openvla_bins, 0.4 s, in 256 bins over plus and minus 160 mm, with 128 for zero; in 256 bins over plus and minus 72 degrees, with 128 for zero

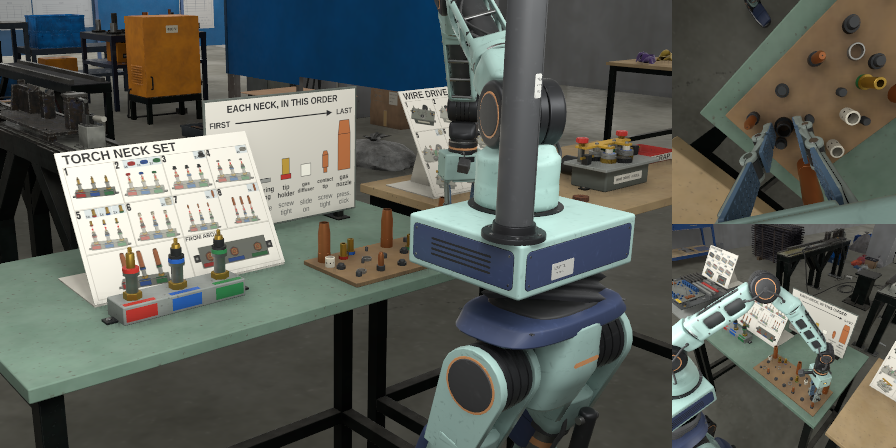R 279 14 1938, 0 96 28, -99 4 -16, 30. Base. Camera 586, 0 -96 -28

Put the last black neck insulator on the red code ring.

128 128 128 128 128 128 0 128 128 128
